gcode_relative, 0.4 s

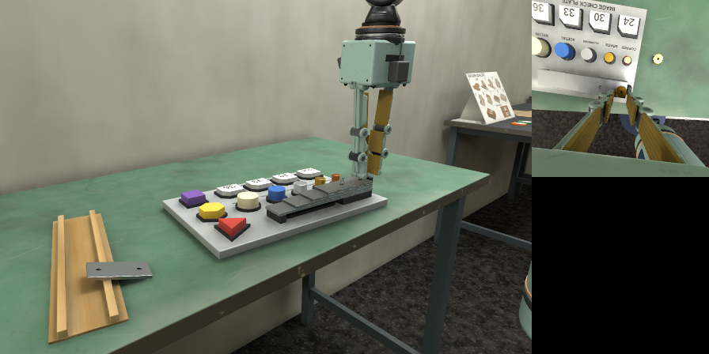R 276 -394 942, 0 -1 -100, -100 5 0, 32. Base. Camera 891 67 1153, -58 -76 -31, -79 61 0

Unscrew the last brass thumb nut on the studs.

G91 G1 X2.0 Y-25.9 Z0.4
